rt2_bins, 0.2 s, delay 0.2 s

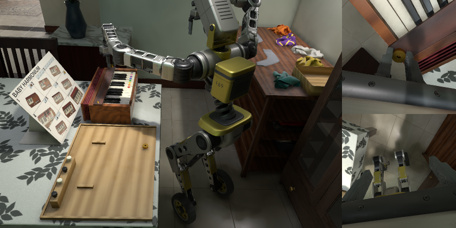R 370 -163 334, 0 0 -100, 0 -100 0, 110. L 586 308 139, 0 0 -100, -8 100 0, 24. Base. Camera -696 882 824, 61 -51 -60, -60 -80 6

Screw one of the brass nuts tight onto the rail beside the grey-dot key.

0 128 128 128 128 128 128 0 128 128 128 128 128 128 165 128 128 128
